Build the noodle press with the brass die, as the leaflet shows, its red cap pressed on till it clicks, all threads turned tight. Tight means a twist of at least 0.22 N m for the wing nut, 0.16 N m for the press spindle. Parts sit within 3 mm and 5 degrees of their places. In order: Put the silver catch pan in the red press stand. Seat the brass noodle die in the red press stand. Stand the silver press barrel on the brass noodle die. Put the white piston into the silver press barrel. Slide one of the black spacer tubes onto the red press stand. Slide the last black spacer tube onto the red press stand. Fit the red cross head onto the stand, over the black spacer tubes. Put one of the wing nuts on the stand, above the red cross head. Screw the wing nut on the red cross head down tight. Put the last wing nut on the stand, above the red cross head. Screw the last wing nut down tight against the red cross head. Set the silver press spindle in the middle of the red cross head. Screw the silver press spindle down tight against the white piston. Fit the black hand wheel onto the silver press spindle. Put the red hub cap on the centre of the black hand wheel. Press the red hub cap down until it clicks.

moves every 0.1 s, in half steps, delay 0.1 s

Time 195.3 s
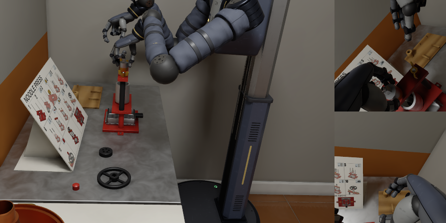C525 R450600636488590457405503532046t515516625i524577625m506577625r490540566l478539559e519616687 L466615605500600500597500478031t515475625i524430625m506429625r490460566l479461559e506590522

L498502499500588500500t501483495i499509498m500508497r500500497e513464437
L499500497502600501500t500482495m500508497r500500497l501500497
L498500499502602501500t499481494i499508498m500509497r500500497
L497500501503602499500t499482495r500500497l501500498
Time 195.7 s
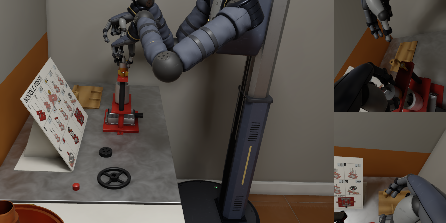C525 R450600636488590457405503532046t515516625i524577625m506577625r490540566l478539559e519616687 L466615604500600499573499432027t517473624i524433625m506430625r490460563l479461557e508584513

L496498500501600498500r500500497l500500498
L497498501502602501500r500500497l500500498
L496498503502600501500
L496498503503566499500t493483494m500507498r500499497l500499498
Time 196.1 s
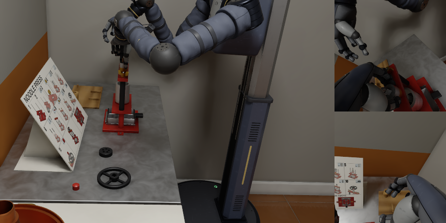C525 R450600636488590457405503532046t515516625i524577625m506577625r490540566l478539559e519616687 L466615604500600499499499400025t522472624i523433625m506432625r490460560l479460554e503577515

L496498503503528499500t490483495l500499498
hold
Lt487484495i500505499r499499499l500499499
L499500502500500500500
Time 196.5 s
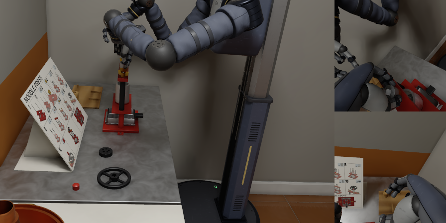C525 R450600636488590457405503532046t515516625i524577625m506577625r490540566l478539559e519616687 L467615604501600500479500402023t523471624i523435625m506432625r490459557l479459552e502577517

Lt486484495r500499499l500499499
hold
hold
Lt489485494i500502499m501509497r499498499
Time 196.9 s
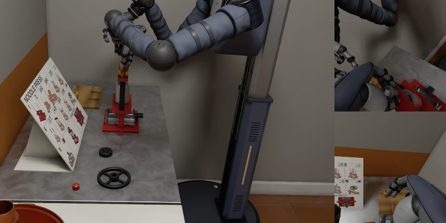C525 R450600636488590457405503532046t515516625i524577625m506577625r490540566l478539559e519616687 L468615604501600500479500402022t520471624i524437624m506431625r490457556l478458551e502577516

Lt493489497i500501500m501506498r500499500
Lt498497499m500502499
Lt500501500i500499500m499499500r500501500
Lt499502500i500498500m499498500r500501500
Lt498503500i500496500m499496500
Lt497504500i500495500m500495500r500500501l500500501
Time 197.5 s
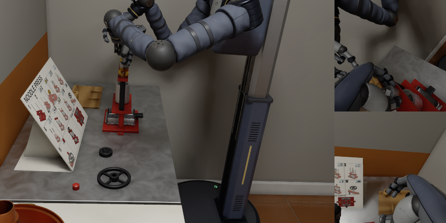C525 R450600636488590457405503532046t515516625i524577625m506577625r490540566l478539559e519616687 L467615604501600500479500402027t522474624i524435625m506430625r490458556l478458551e502577517

Lt495508499i500491500m500494500r500502503l500501501
L500500500t494509500i500492501m501497501r500501506l501502505
Lt496505500m501499500r500501504l500501503
Lt498501500l501501505
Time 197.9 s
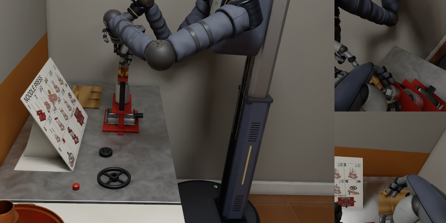C525 R450600636488590457405503532046t515516625i524577625m506577625r490540566l478539559e519616687 L466615604500600500479500402044t516483624i524425625m506424625r490460561l479460554e502577517

Lt500499500r500500502l500501504
hold
Lr500500502l500500502
Lr500500502
Lr500500502
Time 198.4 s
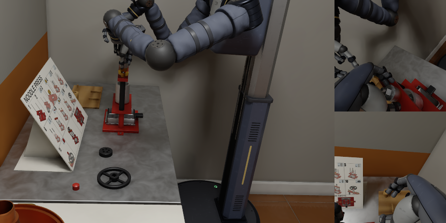C525 R450600636488590457405503532046t515516625i524577625m506577625r490540566l478539559e519616687 L466615604501600500479500402043t515483624i524425625m506424625r490460564l478461559e502577517

Lt500495500i500505500m500505500r500500502
L496498503499502502500
L494496504499506502500t500495500i500506500m500504500
L496496503499508502500t500496500i500506500m500504500
L499498502500510500500t500496500i500506500m500504500
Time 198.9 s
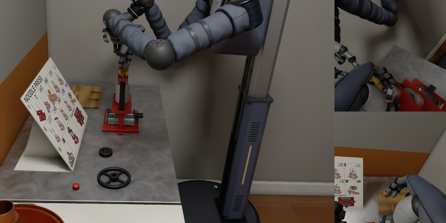C525 R450600636488590457405503532046t515516625i524577625m506577625r490540566l478539559e519616687 L466615605500600500476500403033t515478624i524431626m506429625r490460566l478461559e501577518

L499500502500522500500t500501500i500506500m500504500
L500500500500536500500i500501500m500504501
L500500500500554500500m500504500
L500500500500570500500t499497500i499504499m500500499
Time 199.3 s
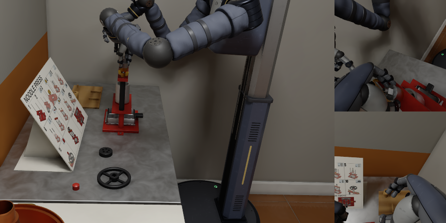C525 R450600636488590457405503532046t515516625i524577625m506577625r490540566l478539559e519616687 L466615605499600500461500408031t516479625i524434626m506433625r490460566l478461559e499576521

L500500500498576499500t501480495i498513496m499508496r500500499l500500499
L500500500498578499500t503464487i497520493m499515493r500500497l501500497
L500500500500578500500t504457480i496525490m499519491e469464563
L501500498500570500500t501458481r500500497l501499497e471446550
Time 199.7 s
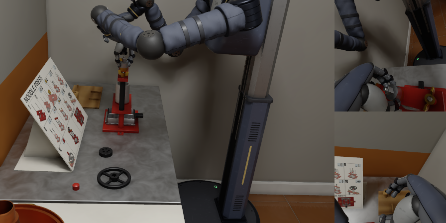C525 R450600636488590457405503532046t515516625i524577625m506577625r490540566l478539559e519616687 L466615605500600500420500440026t518476624i524434626m505436624r490460565l479461558e493573534

L501498498499542502500i497527489m500517492r500500497
L499498497499516502500t496459481l500500498
Lr500500497l500500498
hold
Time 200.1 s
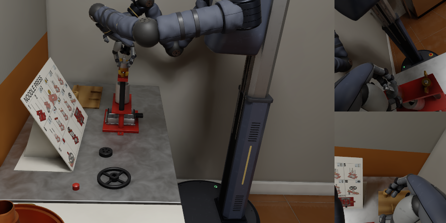C525 R450600636488590457405503532046t515516625i524577625m506577625r490540566l478539559e519615687 L466615605499600500405499469023t522474624i528435626m504438624r491460561l479460555e490566541

Lt497471490i493518494m501512495
Lt498491498i497505499m501504499r500500501l500500501
Lt500501500i499499500m500499500
Lt501502500i500498500m500498500
Lt500503500i500497500m500497500
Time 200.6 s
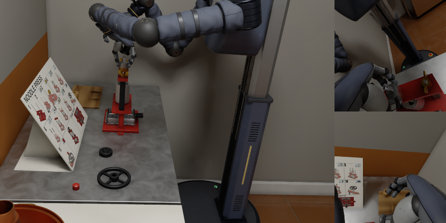C525 R450600636488590457405503532046t515516625i524577625m506577625r490540566l478539559e519615687 L466615605500600500405500470026t522476624i529434626m504436625r491460560l479460554e489566541

Lt500504500i500496500m500496500r500500501
Lt496507500i498490499m501489500r500500502l500500502
Lt495505500i497493499m502490500
L502500501t495502500i496496499m502495500r500500502
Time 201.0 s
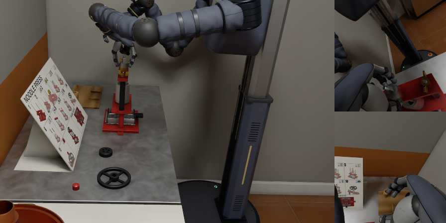C525 R450600636488590457405503532046t515516625i524577625m506577625r490540566l478539559e519615687 L465615605499600500405499470037t521480624i528428626m504430625r491460561l479460555e489566541

Lt497500500i497500500r500500502l500500502
Lt498500500
Lr499500502
Lr499500502l501501502
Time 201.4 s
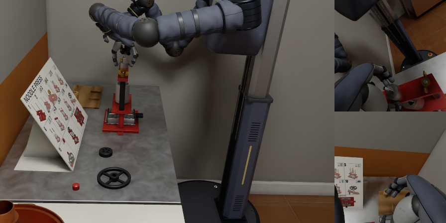C525 R450600636488590457405503532046t515516625i524577625m506577625r490540566l478539559e519615687 L466615605499600500405499470044t516483624i524424625m506424625r490460565l478460558e489566541

Ll500501501
hold
L500494500
L500476500l501500501
L500456500e492464494
L500450500e490452493
